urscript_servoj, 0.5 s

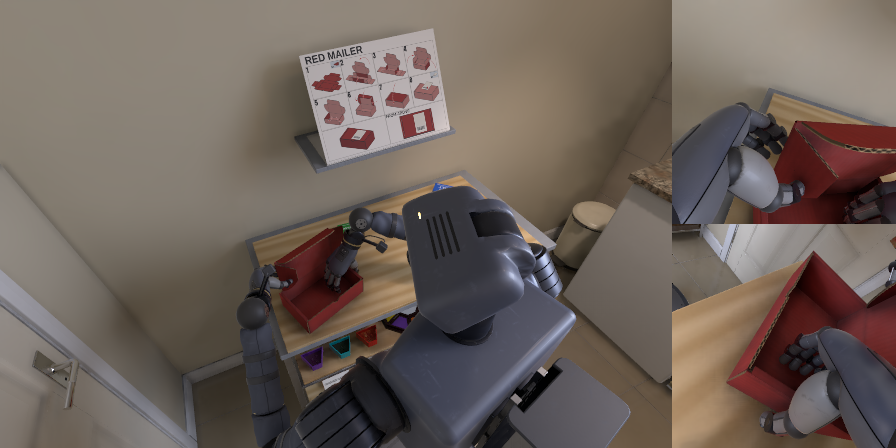R joints 48 31 -53 94 78 -80 -48, 489 -83 33, 2 -9 -100, -9 99 -9, 60, tips 15 9 125, 21 84 125, 4 84 125, -12 85 122, -28 87 109. L joints 16 19 -12 118 35 -68 57, 552 97 141, 18 -76 -62, -97 -23 0, 40, tips 14 -17 124, 21 -72 125, 4 -72 126, -13 -72 122, -27 -75 109. Torso joints 728. Base. Camera -89 298 940, 62 -39 -69, -59 -81 -7
servoj([0.8325, 0.5418, -0.9248, 1.6421, 1.3616, -1.3997, -0.8295]) # right
rq_move(96) # right
set_thumb([0.015, 0.009, 0.125]) # right
set_index([0.021, 0.084, 0.125]) # right
set_middle([0.004, 0.084, 0.125]) # right
set_ring([-0.012, 0.085, 0.122]) # right
set_little([-0.028, 0.087, 0.109]) # right
servoj([0.2876, 0.3233, -0.2089, 2.0552, 0.6132, -1.1840, 0.9946]) # left
rq_move(149) # left
set_thumb([0.014, -0.017, 0.124]) # left
set_index([0.021, -0.072, 0.125]) # left
set_middle([0.004, -0.072, 0.126]) # left
set_ring([-0.013, -0.072, 0.122]) # left
set_little([-0.027, -0.075, 0.109]) # left
set_torso([0.728])
set_base([0.000, 0.000, 0.0000])

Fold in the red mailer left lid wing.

servoj([0.8318, 0.5379, -0.9419, 1.6247, 1.3394, -1.4049, -0.8310]) # right
set_index([0.020, 0.083, 0.126]) # right
set_middle([0.003, 0.085, 0.126]) # right
set_little([-0.027, 0.087, 0.109]) # right
servoj([0.3151, 0.3157, -0.2288, 2.0200, 0.6420, -1.1786, 0.9685]) # left
rq_move(171) # left
set_thumb([0.015, -0.015, 0.124]) # left
set_index([0.021, -0.062, 0.125]) # left
set_middle([0.004, -0.061, 0.126]) # left
set_ring([-0.013, -0.063, 0.122]) # left
set_little([-0.027, -0.066, 0.109]) # left
set_base([0.000, 0.000, -0.0001])
